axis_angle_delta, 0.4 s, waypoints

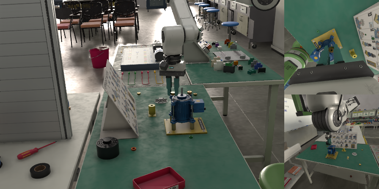R 739 182 914, 0 1 -100, 96 -28 0, 17. Base. Camera 866 1382 1369, 0 -93 -36, -100 2 -5

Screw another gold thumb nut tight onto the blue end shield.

position: -0.1 0.1 -0.1; rotation: -0.51 -0.72 0.47 0.2; gripper: 0.0
base: 0.0 0.0 0.0
